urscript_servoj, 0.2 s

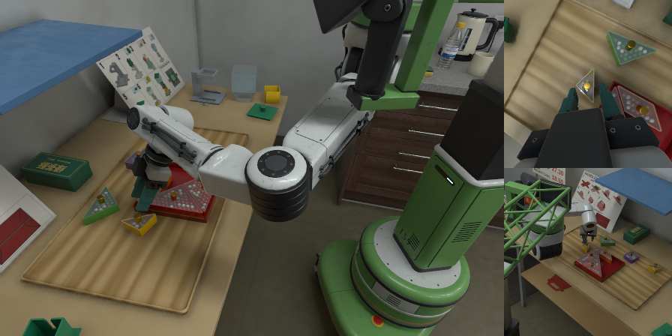R joints -51 79 94 103 -50 -81 -76, 872 23 104, 46 17 -87, 35 -94 0, 42. Torso joints 417. Base. Camera 694 608 667, -14 -76 -63, -99 15 4
servoj([-0.8893, 1.3767, 1.6375, 1.8030, -0.8740, -1.4118, -1.3191])
rq_move(141)
set_torso([0.417])
set_base([0.000, 0.000, 0.0000])

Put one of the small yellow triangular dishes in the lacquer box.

servoj([-0.9011, 1.3677, 1.6474, 1.8000, -0.8653, -1.3898, -1.2960])
set_base([0.000, 0.000, 0.0004])
